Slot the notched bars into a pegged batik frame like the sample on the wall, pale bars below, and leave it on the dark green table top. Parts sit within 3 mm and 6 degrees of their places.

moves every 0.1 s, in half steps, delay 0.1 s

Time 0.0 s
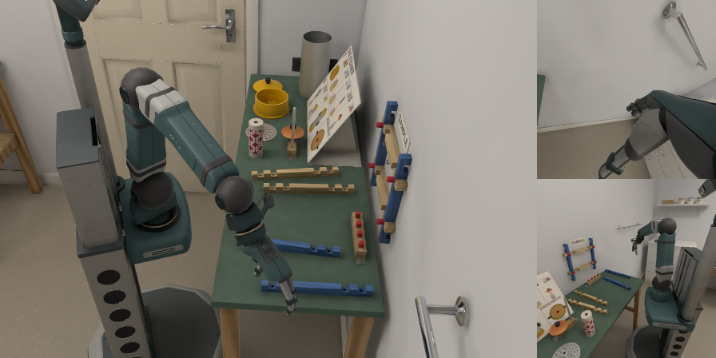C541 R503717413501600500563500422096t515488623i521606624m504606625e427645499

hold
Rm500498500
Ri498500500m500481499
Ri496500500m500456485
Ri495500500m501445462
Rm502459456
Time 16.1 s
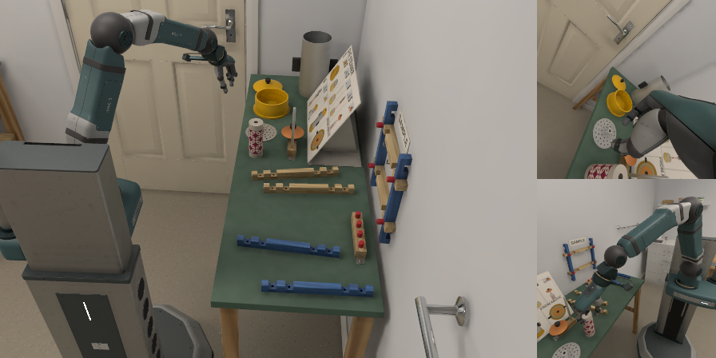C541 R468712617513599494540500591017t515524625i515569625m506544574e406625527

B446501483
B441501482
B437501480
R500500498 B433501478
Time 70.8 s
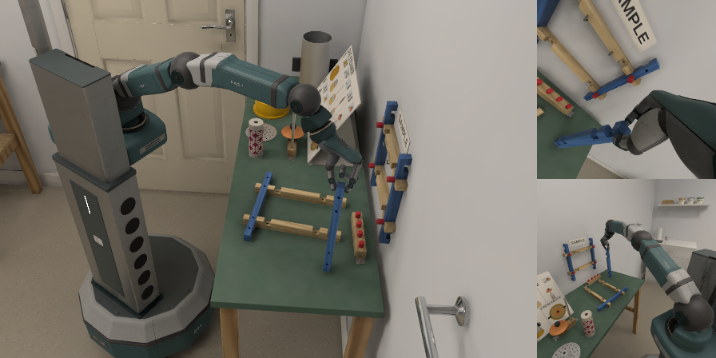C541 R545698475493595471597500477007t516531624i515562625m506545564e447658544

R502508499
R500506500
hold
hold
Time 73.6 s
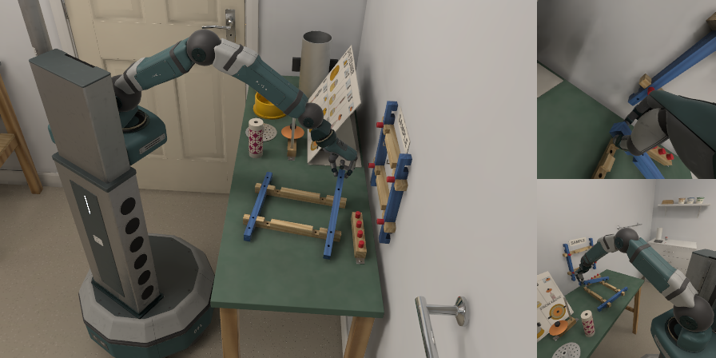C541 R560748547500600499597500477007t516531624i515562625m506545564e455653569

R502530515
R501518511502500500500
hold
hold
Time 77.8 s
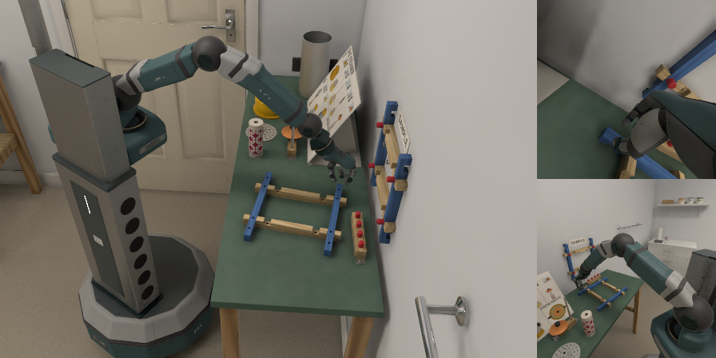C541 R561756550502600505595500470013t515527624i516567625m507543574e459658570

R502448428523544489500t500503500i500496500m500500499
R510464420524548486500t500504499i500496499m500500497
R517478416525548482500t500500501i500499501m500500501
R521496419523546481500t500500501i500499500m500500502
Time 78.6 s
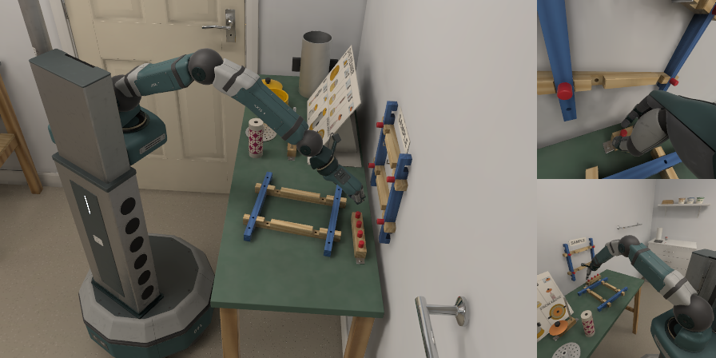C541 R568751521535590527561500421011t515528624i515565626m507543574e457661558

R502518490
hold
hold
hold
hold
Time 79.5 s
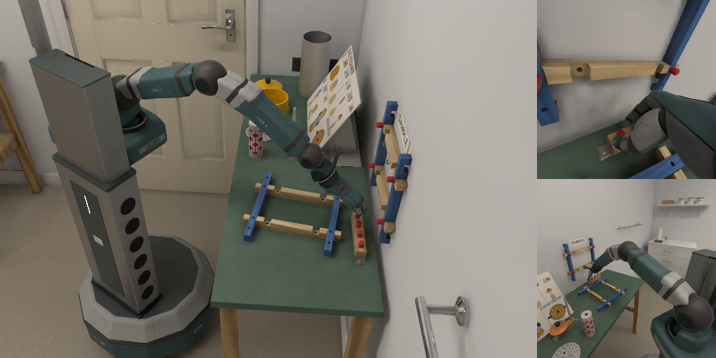C541 R570757517538588527557500418008t515530624i515563626m507543574e459668555

R500520498t500503499i500497499
Rt500504499i501496499m500500497
Rt500504499i501495499
Rm500500497
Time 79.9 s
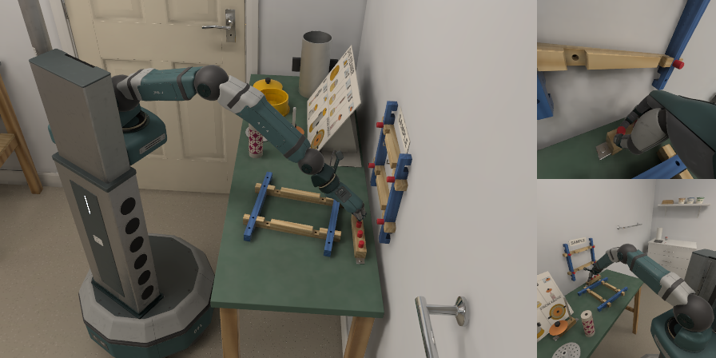C541 R570761516538588527557500418004t515533624i516560625m506544572e461672554

R500496500m500500497
R500478500t500505499m500500497
R498458501m500500497
R494446509
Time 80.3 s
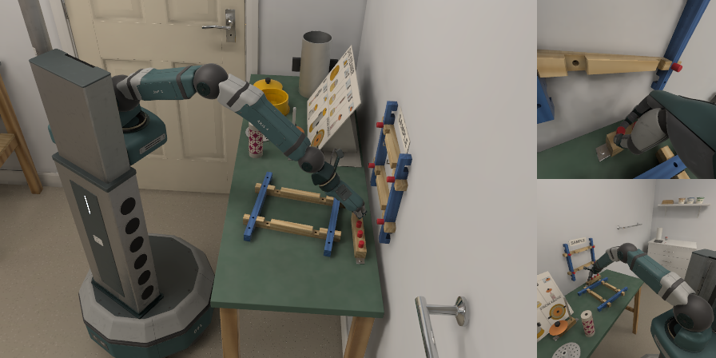C541 R570758516538588527557500418004t515533624i516560625m506544569e460671554

R486444521500498500500
R469452550500494500500
R452466574500492500500
R448492584500490500500
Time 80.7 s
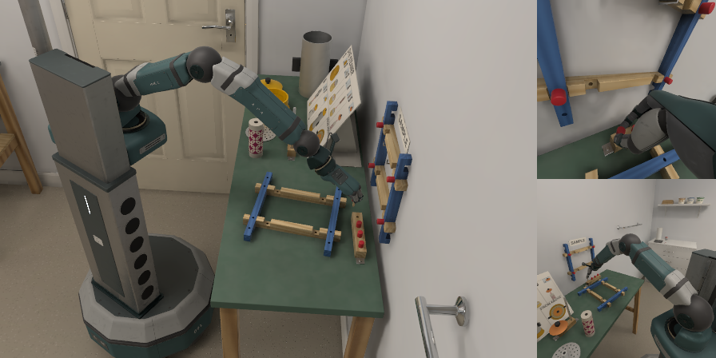C541 R565747524538588528559500419004t515533624i516560625m506544567e456660558

R454522575500492500500
R471540550502494500500
R487540526
R496526509
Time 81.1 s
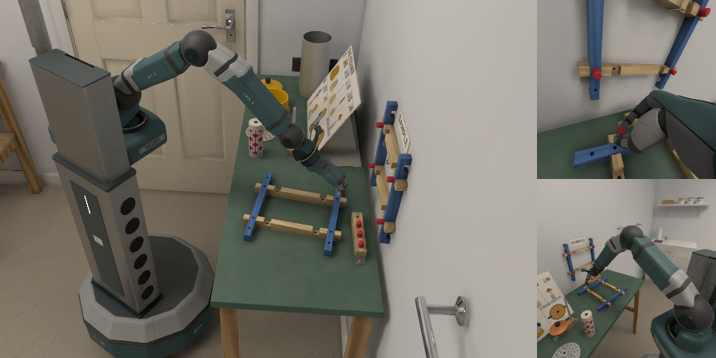C541 R557752537537588530563500422004t515533624i516560625m506544567e452651563

hold
hold
hold
hold
R502506500
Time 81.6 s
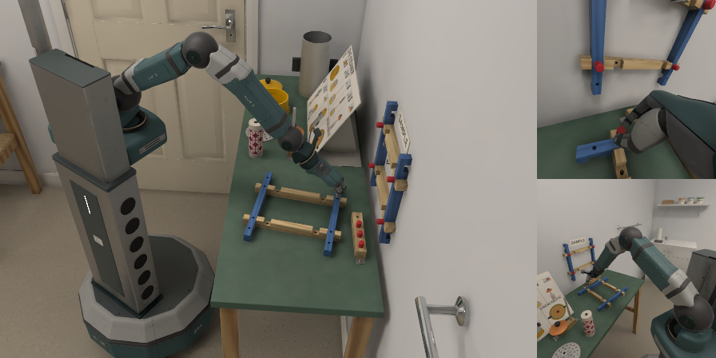C541 R557754537537588530563500423004t515533624i516560625m506544567e453652563

R502512500
R502510500
hold
hold
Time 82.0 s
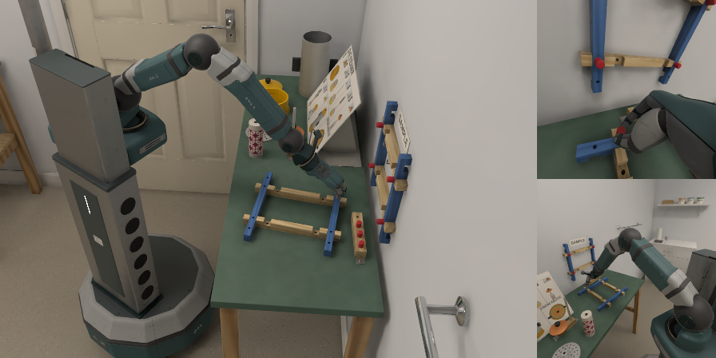C541 R557756537537588530563500423004t515533624i516560625m506544567e454653563

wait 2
R500512500t501505499m500500499
R498522500
R500526500
R500522500t501503499i500497499
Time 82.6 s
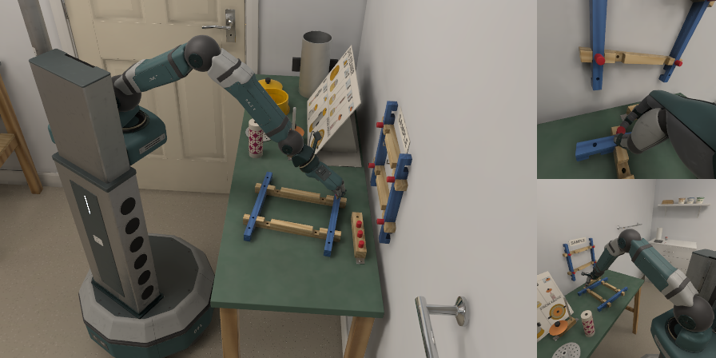C541 R557758537537588530563500423004t516533624i516560625m506544567e455654563

R498514500t500501500i500499500
R498502500t500499500i500501500
Rt500497500i500503500
Rt500496500i500504500
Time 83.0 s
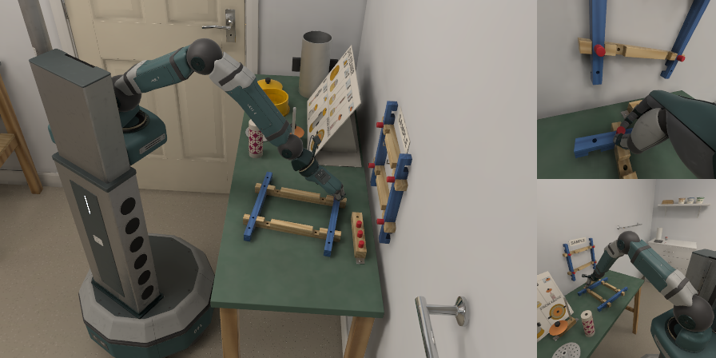C541 R557761537537588530563500423005t516532624i516561626m506544567e456656563

Rt500497500i500503500
Rm500500502
Rm500498504
R500496500i499501500m500498504
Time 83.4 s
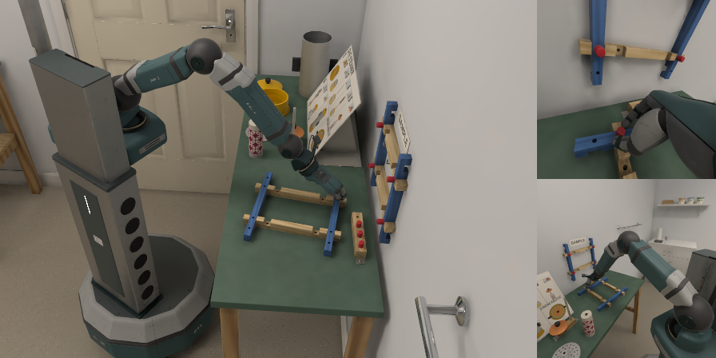C541 R557761537537588530563500423010t516529624i516564626m506543568e456656563

R500480500m500499503
R501462496m500500502
R506450483500502500500
R515446465500504500500m500501502
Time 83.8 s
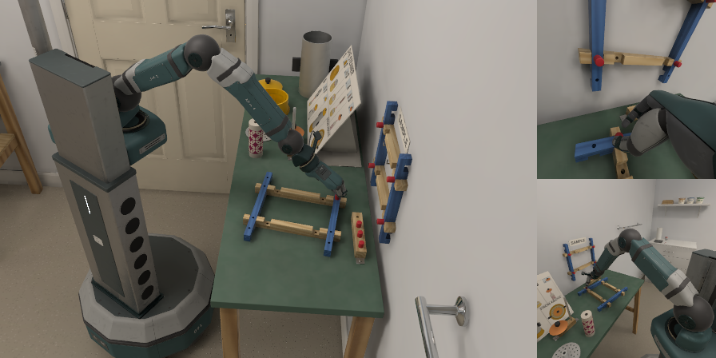C541 R557755537537588530563500422010t516529624i515565626m506542571e454654563

R527456435500508500500
R537472410500510500500
R542498399500512500500m500501501
R540522401500510500500m500501501
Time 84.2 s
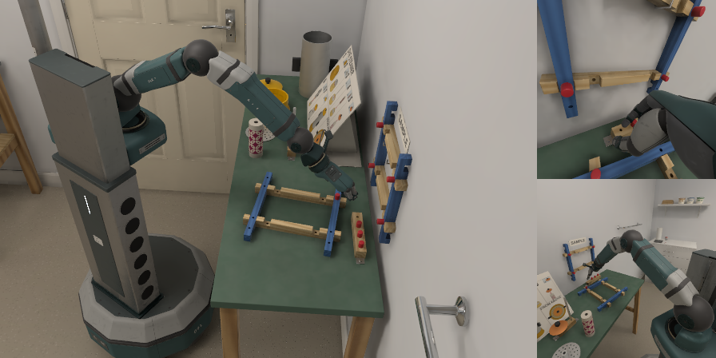C541 R564747521538588527558500419010t516529624i515566626m506543573e454655559

R530542423500508500500
R519554449500506498500
R509554473
R502544490
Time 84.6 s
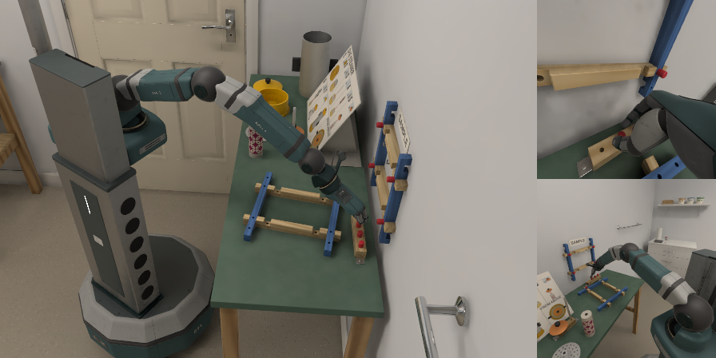C541 R569755508539588526554501416011t516529624i515566626m507543574e459671551

R499524498
hold
hold
hold
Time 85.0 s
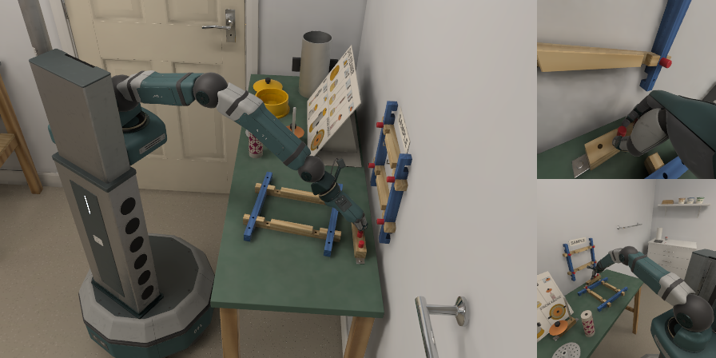C541 R569761507540588525553500415011t516529624i515566626m507543574e460676550

R500500500
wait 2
Rt499501500i500498500
Rt500505499i501494499m500500498
Rt500501500i500498500m500500501
Rt500504499i500495499m500500499
Rt500502500i500498500m500500501
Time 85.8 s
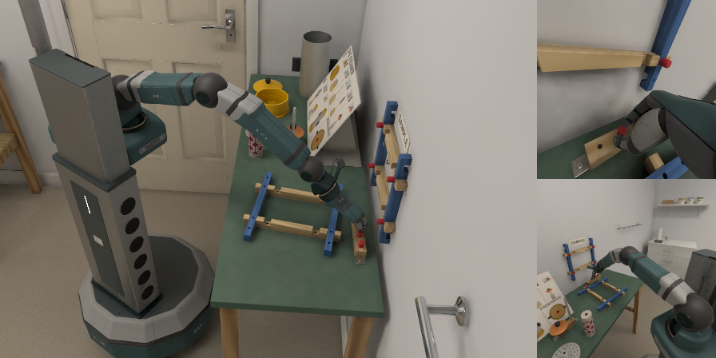C541 R570761507540588525553500415006t515531624i516562625m507543573e460676550

Ri500497499
Rt500503499i500496499m500500498
Rm500500497
Rt500504499m500500497
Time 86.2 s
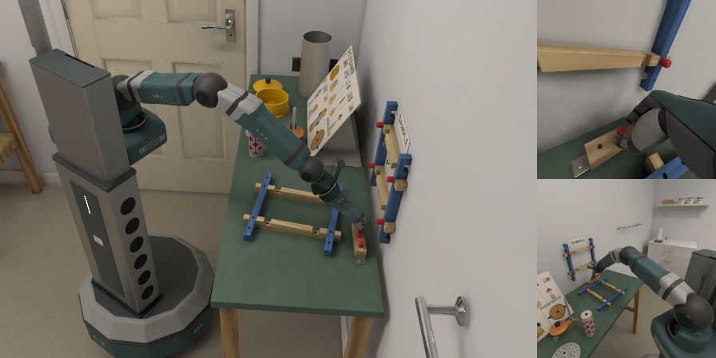C541 R570761507540588525553500415005t515532624i516560625m507543573e460676550

Rm500500497
Rm500500497
Rm500500497
hold
R498490500
R498470500
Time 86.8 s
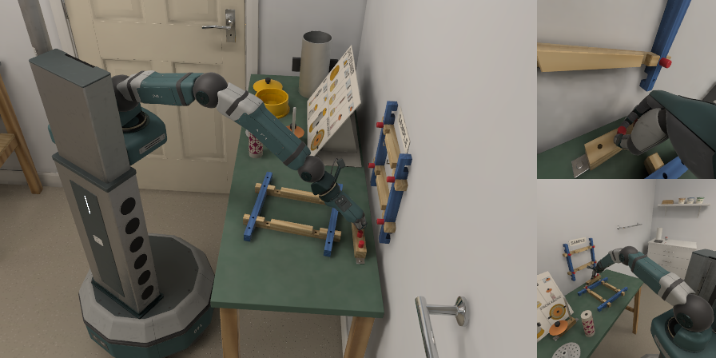C541 R570761507540588525553500415004t515532624i516560625m507544568e460676550

R498456501
R495456505
R480452513
R456444528500498502500
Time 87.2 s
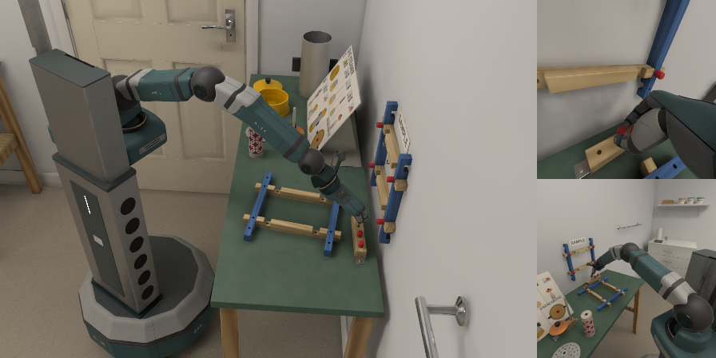C541 R569753507540588525553500415004t515532624i516560625m507544567e458670551

R431440542
R411450556500498500500
R401466564500498500500
R394484568500496502500
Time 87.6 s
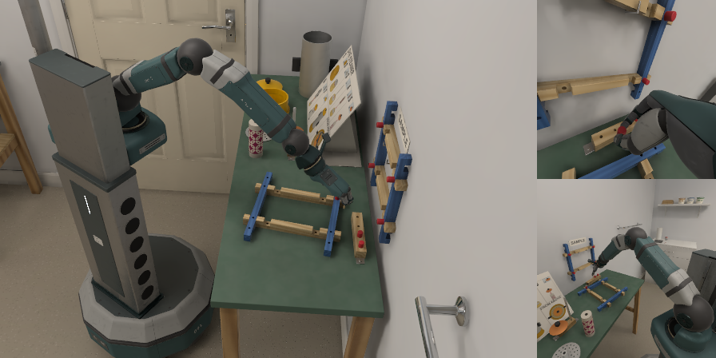C541 R555742515540588525554499416004t515532624i516560625m507544567e449650556

R392494569
R393496570501496502500
R393498570
R391502571501496502500
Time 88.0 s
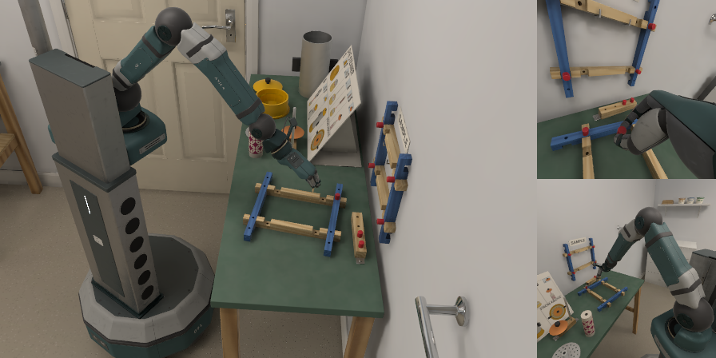C541 R533739529539588526556499417004t515532624i516560625m507544567e435634564

R395514570501496502500
R398532567500496500500
R410548560500496500500
R430556548501496502500
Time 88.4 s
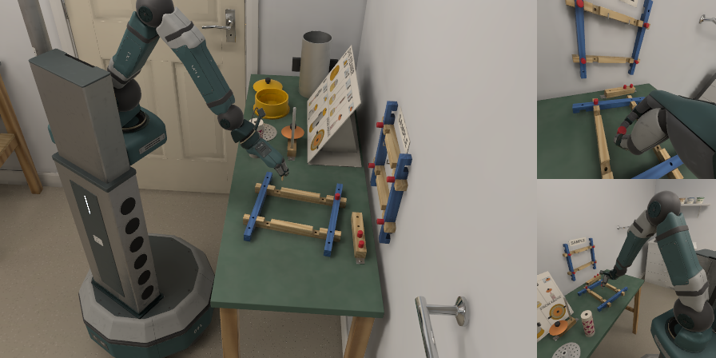C541 R510742544539588527558499419004t515532624i516560625m507544567e424625570

R454552534
R477540519
R492526506
R498512501
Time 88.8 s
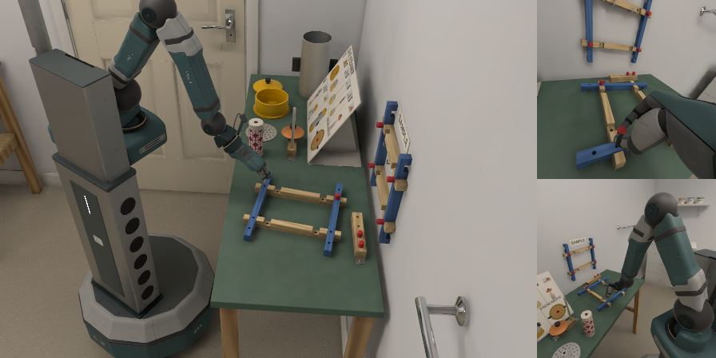C541 R499753551538588528560500420004t515532624i516560625m507544567e427627570

hold
hold
hold
hold
R501502502497496503500
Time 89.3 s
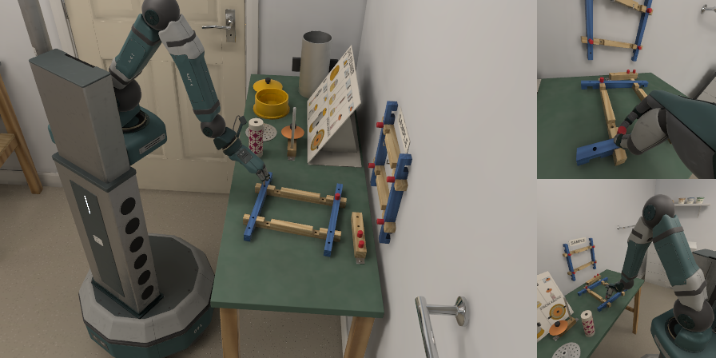C541 R498754551538588528560500420004t515532624i516560625m507544567e428628570

R503504503495492505500
R501508502
R500510500
hold
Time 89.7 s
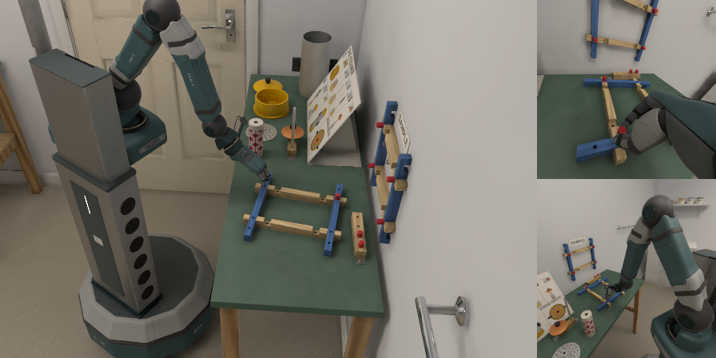C541 R499755552535590527562500422004t515532624i516560625m507544567e429628570

hold
hold
hold
hold
R500512500
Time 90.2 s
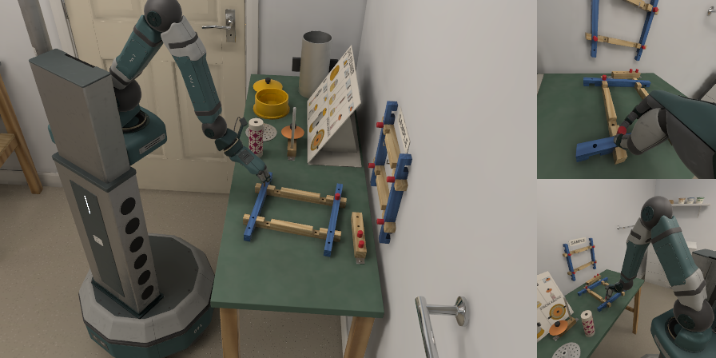C541 R499756552535590527562500422004t515532624i516560625m507544567e429629569

R500522500
R502526500
R502524500t501503499m500500499
R500514500t500501500i500499500
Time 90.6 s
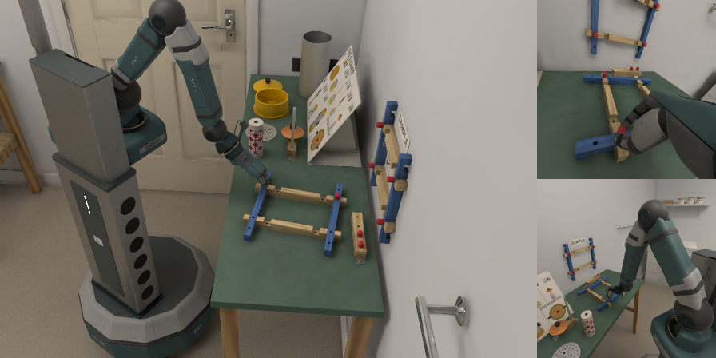C541 R499760552535590528562500422004t515532624i516560625m507544567e433631568

Rt500499500i500501500m500500501
Rt500497500i500503500m500500501
hold
hold
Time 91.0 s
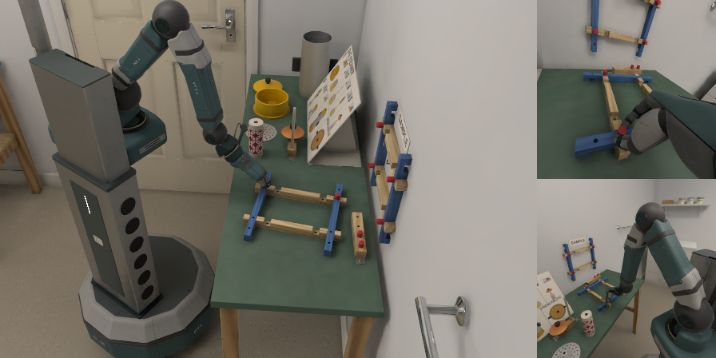C541 R499762552535590527562500422006t515531624i516561625m507544567e434632568

Ri500502500m500500502
R500496500
R500480500t500499500i500502500m499501503
R502464499m499500502
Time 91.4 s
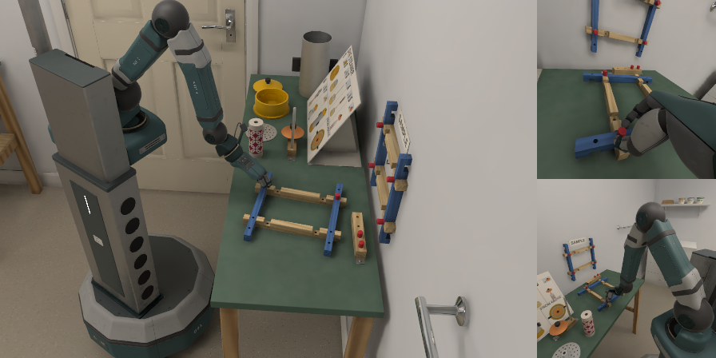C541 R499761552535590528562500422009t515530624i516564625m507544569e434632568

R513462489500502500500t500499501m500500502
R531464477500504500500i499500500m500500502
R558460459502508499500m500500502
R579454442503510495500m500500502
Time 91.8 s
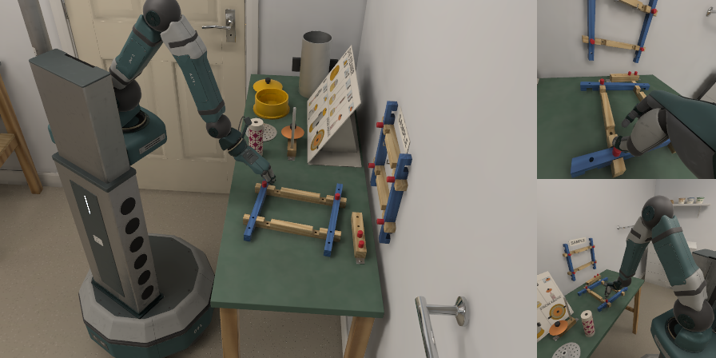C541 R503753548535589527561500421011t515528625i515565625m506544572e429628569

R592456429503512495500m500500502
R598464424503512495500
R601474420504512493500
R601486418504512493500
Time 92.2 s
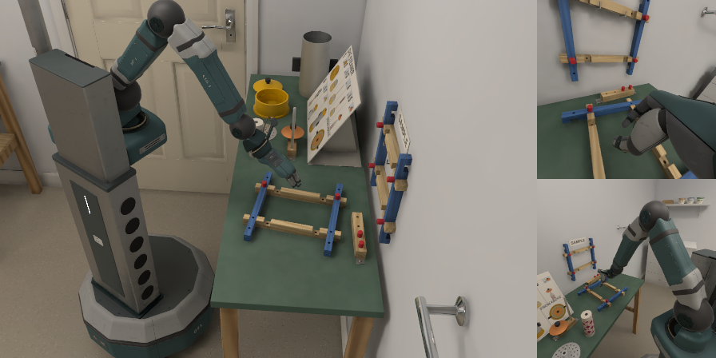C541 R524744533541587527554500416011t515528625i515565625m506544574e432631566

R602496415502512492500
R601504412502512492500
R598508414502510492500
R598514414502510492500
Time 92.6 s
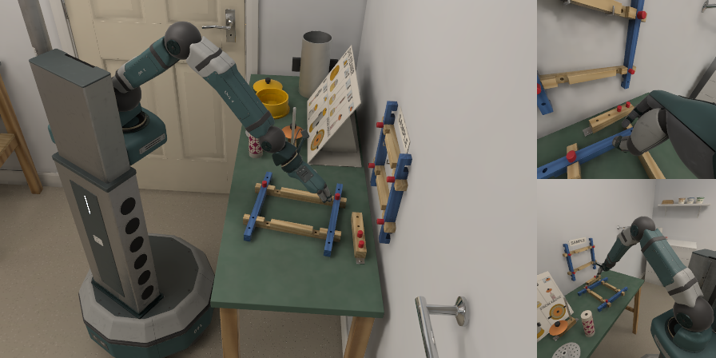C541 R546743515547585525547501412011t515528625i515565625m506544574e443643558

R593532418502510492500
R582552428502508492500
R558562449502506492500
R535560468501504494500
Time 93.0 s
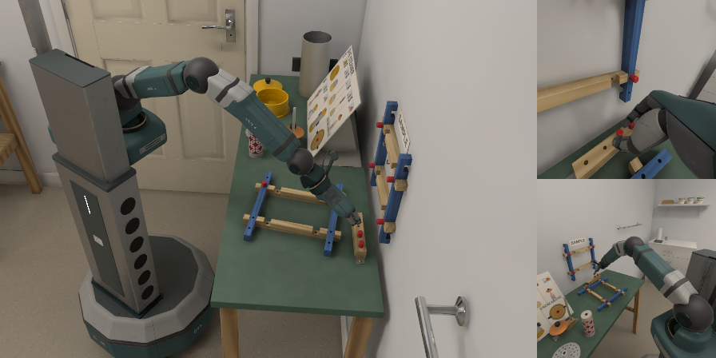C541 R565751500552582524541501409011t515528625i515565625m506544574e454664550

R517552484
R504544493
R499526498
hold
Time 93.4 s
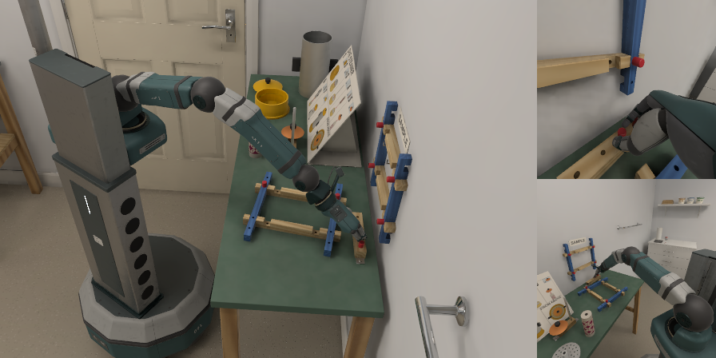C541 R569761497554581524540500408011t515528625i515565625m506544574e459677547

hold
hold
R500500500500500500500
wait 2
Rt500505500i501496500
hold
Rt500502500i500498500
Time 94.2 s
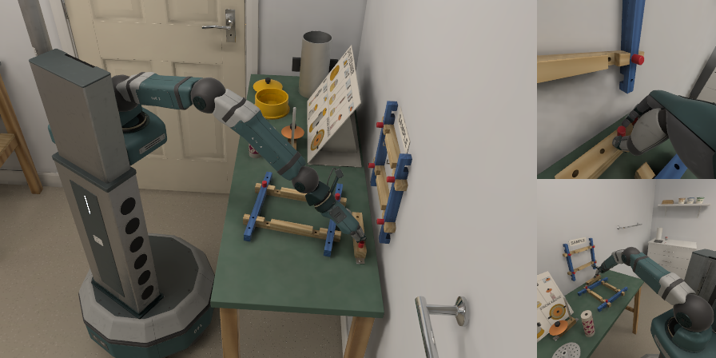C541 R569761497554581523540500408010t515529625i515565625m506544574e459677546

Rt500505499i500496499m500500499
Rt500506498i500495499m500500497
hold
Rm500500497
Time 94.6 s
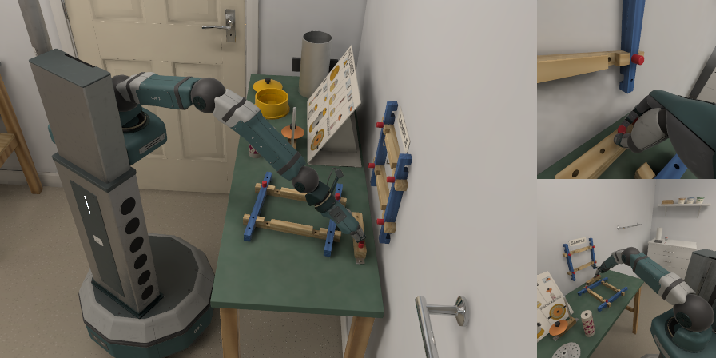C541 R569761497554581523540500408004t515534624i515561625m506544573e459677546

Ri501495499m500500497
Rm500500497
R500488500m500500497
R500470500
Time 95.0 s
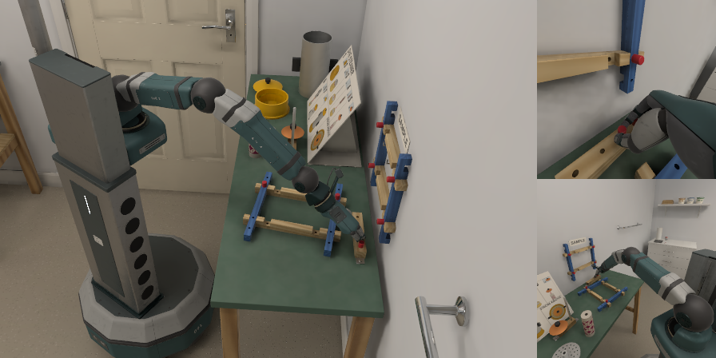C541 R569761497554581523540500408003t515534624i516561625m507544570e459677547

R495454503
R487448503
R467450508500502500500
R436460515
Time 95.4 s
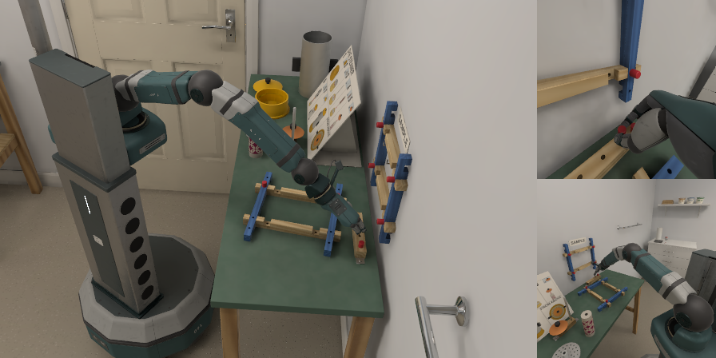C541 R567753497554581523540500408004t515534624i516561625m507544567e457671547

R421480519500502500500
R418506520500504500500
R438528515
R469536509
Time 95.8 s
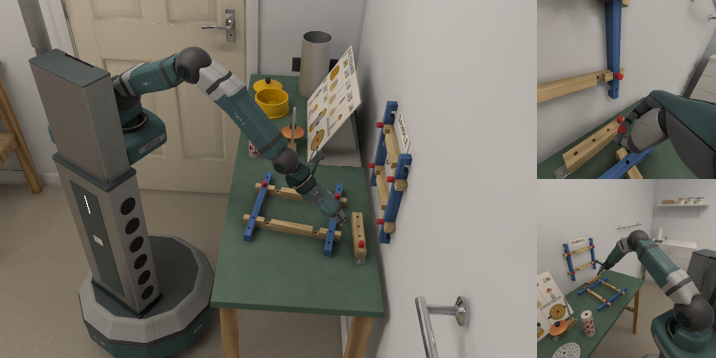C541 R554748500555581522538499407003t515534624i516561625m507544567e449655550

R489530503
R498516501
hold
hold
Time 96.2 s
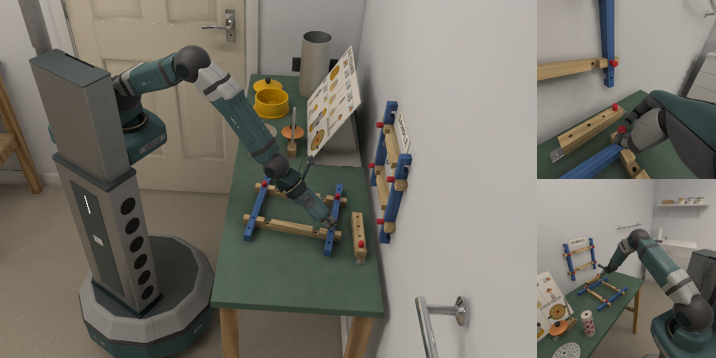C541 R548754502555581522537500407003t515534624i516561625m507544567e449655549

hold
hold
R500508498
R500514498
R500510498t501504499m500500499
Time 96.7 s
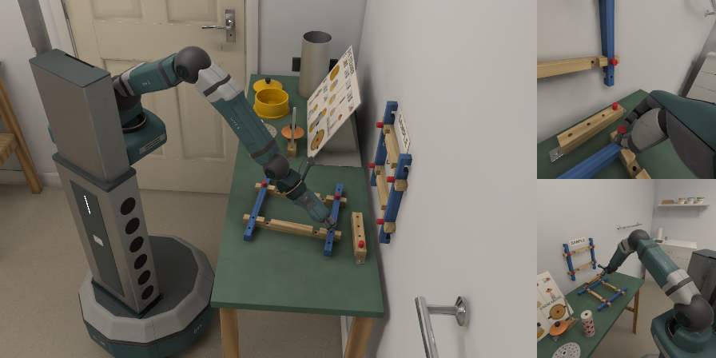C541 R548755501555581522537500407003t515534624i516561625m507544567e449656549

hold
R500500500
hold
hold
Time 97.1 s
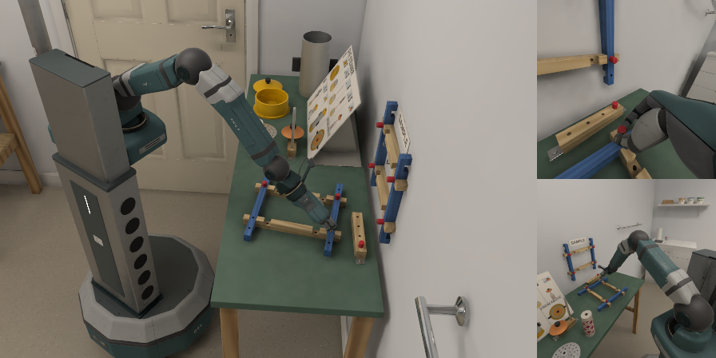C541 R548756501555581522537500407004t515534624i516561625m507544567e450657549

hold
R498510500
R498522500
R500526500
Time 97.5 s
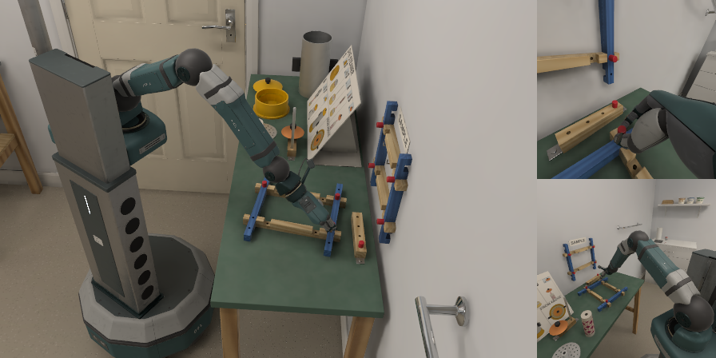C541 R548758501555581521537500407004t515534624i516561625m507544567e450657549

R500522502t501503500i500497499
R500512502t500501500i500499500
Rt500499500i500501500
Rt500497500i500503500
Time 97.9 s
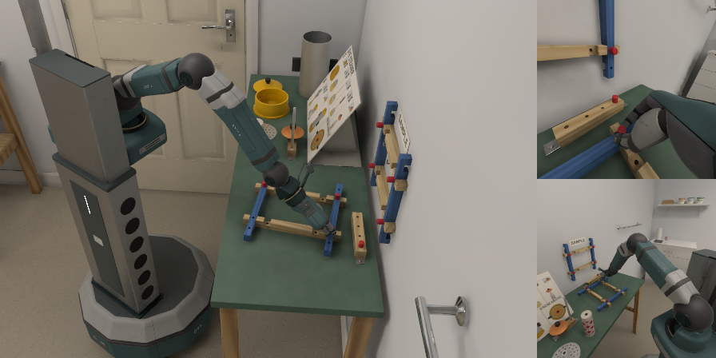C541 R548762501555581522537500407005t515533624i516561626m507544567e451660548

Rt500497500i500504500
Ri500503500
Rt500498500m500500502
Rm500501504
R498496500i499500500
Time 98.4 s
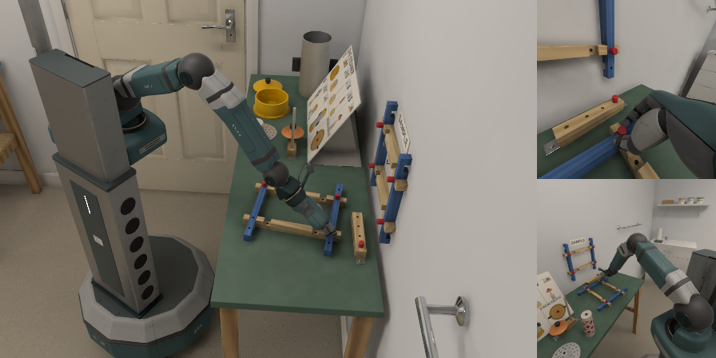C541 R548762501555581522537500407010t515530624i516565626m507544567e451660548

R498482500t500499500m500501503
R500466498
R510454492500498502500m499500502
R525452484499498504500
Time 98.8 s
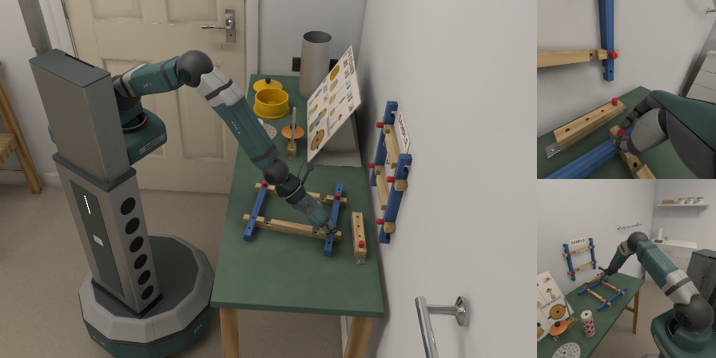C541 R548758501555581521537500407011t515529624i515565626m507545571e450658548

R545462468498494508500
R563476456495492511500m500500501
R573498450495490513500
R570518452495490511500m500499501
